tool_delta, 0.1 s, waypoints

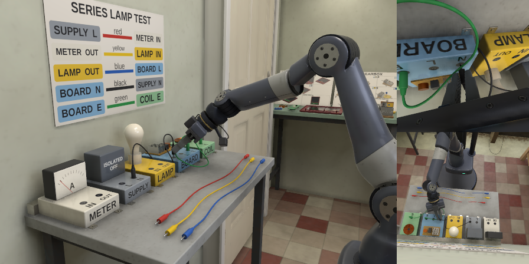R -71 285 1010, -73 67 9, -12 0 -99, 11. Base. Camera 356, 0 22 98, 100 0 0

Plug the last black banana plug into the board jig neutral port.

R505500505500500500490 B500500500
